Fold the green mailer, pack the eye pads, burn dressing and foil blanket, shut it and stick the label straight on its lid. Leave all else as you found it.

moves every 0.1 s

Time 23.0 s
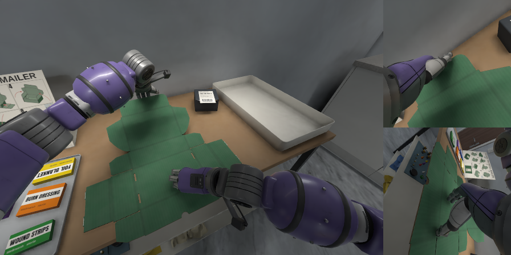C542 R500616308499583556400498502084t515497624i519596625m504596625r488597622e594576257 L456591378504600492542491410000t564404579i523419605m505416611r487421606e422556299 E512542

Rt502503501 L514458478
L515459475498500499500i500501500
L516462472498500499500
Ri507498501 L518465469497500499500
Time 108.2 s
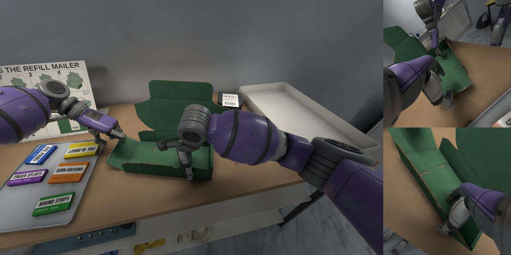C542 R496612317511594467470535589069t515505624i521589625m503589625r487590621e571567292 L431602335512599499401512509029t516484607i516422608m506456574r490460566e398549270 E496542

Rm501503500 Le504517498
Le506517499
Le507517499
Le508517500
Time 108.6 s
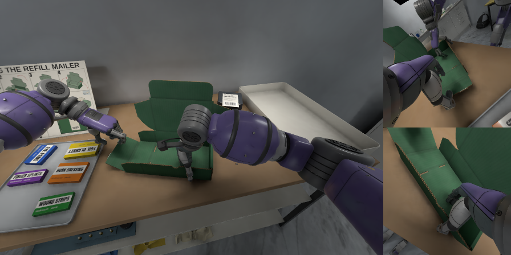C542 R496612317510594467470535589069t515505624i521589625m504590625r487590621e571567292 L431602335512599499401512509029t516484607i516422608m506456574r490460566e400556270 E496542

Le508517500
Ri502519496 Le510517501
Le510515501
Rm500502500 L499501502
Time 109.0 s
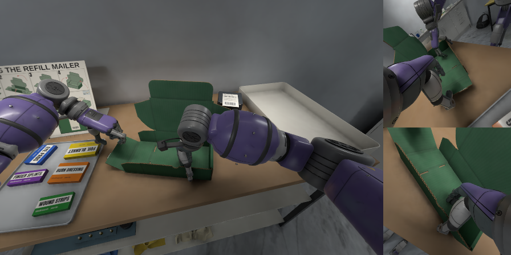C542 R496612317511594467470535589069t515505624i521589625m504590625r487590621e571567292 L431602335512599499401512509029t516484607i516422608m506456574r490460566e404562270 E496542

Rm500502501
Rm500502501
Ri502519497
hold
Lt500501501i500500501
Rm500501501 Lt501503506i499495508
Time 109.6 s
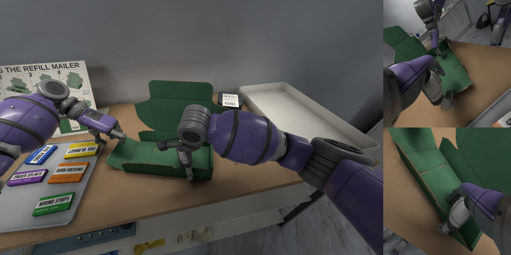C542 R496612318511594467470535589069t515505624i521589625m504589625r487590621e570567292 L431602335512599499401512509030t516484607i516422608m506456574r490460566e404563270 E496542

Ri502519498m500501502 Lt501511514i498485515
Lt500520516i499477515
Lt498524510i501482508
Lt500517503
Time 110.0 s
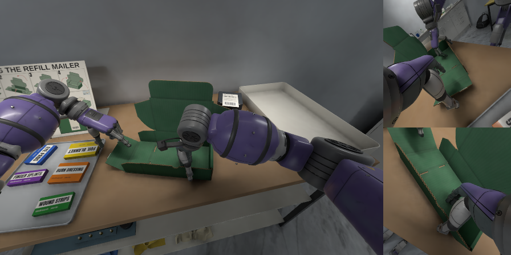C542 R495612318511594467470535589068t515505624i521588626m504589626r487590621e570567292 L431602335511599499401512509065t516507624i515398625m506456574r490460566e404563270 E496542

Lt499508499i501496499
Lt499503499
Ri502520496m499501500
hold
L500502501498496499500t500490501i500511501
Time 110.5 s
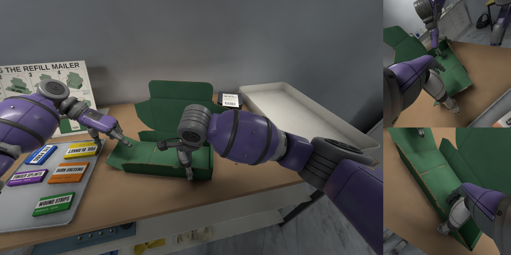C542 R495612318511594467470535589068t515505624i521588626m504589626r487590621e570567292 L431602335512599499401512509071t515512623i515395624m506456574r490460566e404563270 E496542

Ri502520496 L500502500496489497500t500484502i500517502
L500502500494484496500t500484501i500516501
L500502500493482496500t500488500i500513500
L501503500492482496500t500489500i500512500
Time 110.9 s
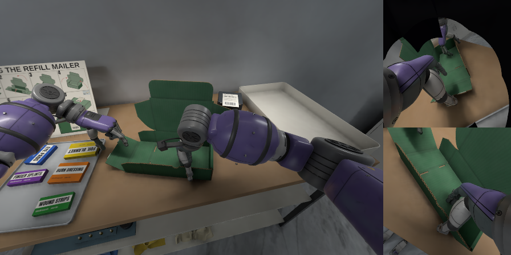C542 R495612318511594467470535589069t515505624i521588625m504589625r487590621e571567292 L432602334517598494402516489045t515495625i515413625m506456574r490460566e402565266 E496542

L500503499492481496500t500487500i500512500
L500503499493481496500t500495500i500503500
Ri503520496m500501500 L500503499493481496500t501487499i501511499m500500498r500500498
L500503499493482496500t500499500i500502500m500500501r501500500
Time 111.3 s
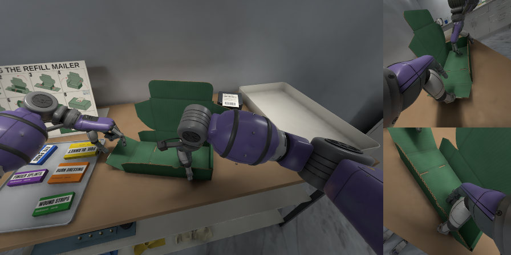C542 R495612318511594467470535589069t515505624i521588625m504589625r487590621e571567292 L432603333524596490410518461029t515484624i515424625m506456574r490460566e398569260 E496542

Ri503520496 L500503499493482496500t500497500m500500501r500500501
L500503499492482496500m500500501r500500501
L500502499492482496500
L500502499493481496500
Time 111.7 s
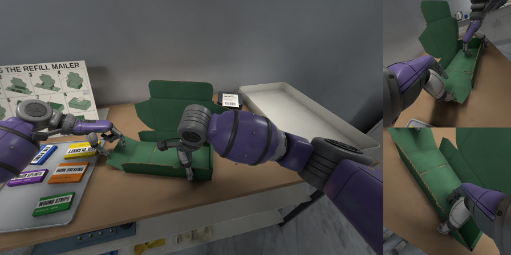C542 R496612318511594466470535589069t515505624i521589625m504589625r487590621e571567292 L433603332533594487424517437025t515481624i515425625m506456574r490460566e395571254 E496542

Rm499500501 L501503499493481496500
L500503498493482496500
Ri503520497 L500504498493482496500
L500504498493482496500
